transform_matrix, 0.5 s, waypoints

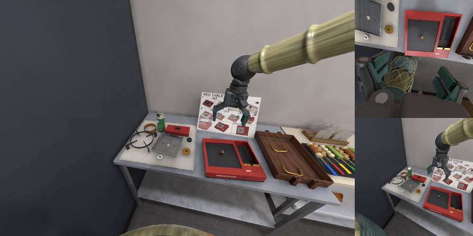R 633 -59 353, 0 0 -100, 0 -100 0, 112. Head 18 35. Camera 134 27 680, 78 26 -57, 31 -95 0
matrix: 1.000 0.000 0.000 0.633 0.000 -1.000 0.002 -0.059 0.000 -0.002 -1.000 0.353; gripper: 0.112
head: 0.316 0.607

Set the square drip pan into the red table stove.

matrix: 0.966 0.259 0.000 0.627 0.259 -0.966 0.000 0.107 0.000 0.000 -1.000 0.353
